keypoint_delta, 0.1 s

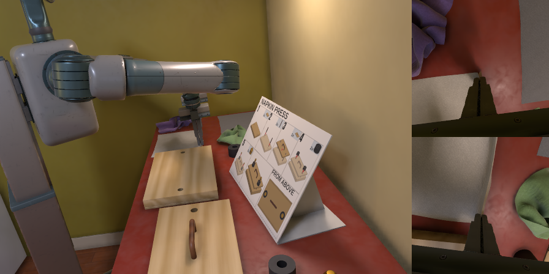R -97 532 1308, 4 100 0, 100 -4 4, 2. L -105 533 1546, 5 100 0, 100 -5 4, 2. Base. Camera 565, -5 36 93, 99 14 0

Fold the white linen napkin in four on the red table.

R480476500519501499509499499 L479476501510499498519500499 B500500500
